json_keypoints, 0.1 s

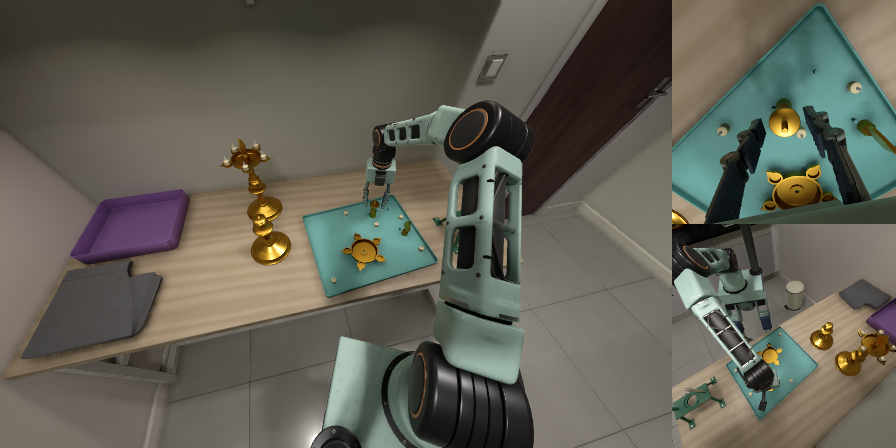R 627 131 866, -1 -1 -100, 6 -100 1, 55. Base. Camera -6 151 1504, 61 13 -78, 21 -98 0
{"arm": {"points": [627.8, 132.6, 986.4, 624.8, 168.5, 866.0, 629.3, 94.1, 866.8]}, "base": [0.0, 0.0, 0.000]}

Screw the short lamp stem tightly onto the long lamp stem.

{"arm": {"points": [627.8, 132.5, 977.3, 625.2, 168.5, 857.0, 629.6, 94.0, 857.7]}}
